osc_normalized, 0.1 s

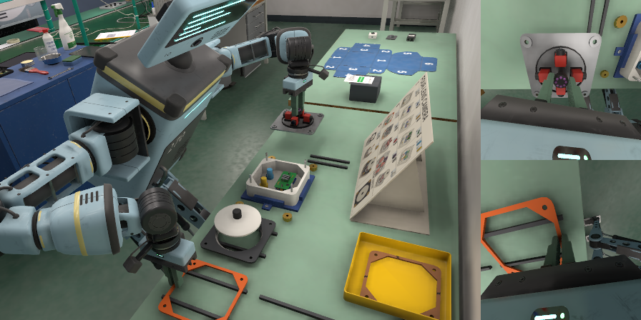R 286 -412 20, 0 1 -100, -100 7 0, 6. L 399 273 131, 0 0 -100, -31 -95 0, 27. Base. Camera 668 -869 700, -33 77 -55, 93 35 -7

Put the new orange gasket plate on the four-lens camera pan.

[0.000, 0.000, 0.012, 0.000, 0.000, 0.000, 1.00, 0.000, 0.000, 0.000, 0.000, 0.000, 0.000, 1.00, 0.000, 0.000, 0.000]
